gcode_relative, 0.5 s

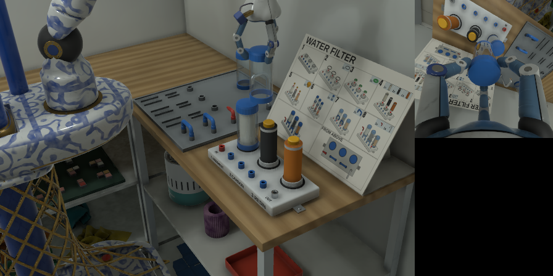R 474 -309 320, 0 1 -100, 6 100 1, 53, tips 0 -34 146, 30 17 147, -30 18 147. Base. Camera -135 -1278 782, 36 77 -52, 89 -45 -6

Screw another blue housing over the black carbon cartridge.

G91 G1 X-9.0 Y-46.2 Z-26.8 A0.1 B0.1 C15.0 S38.4
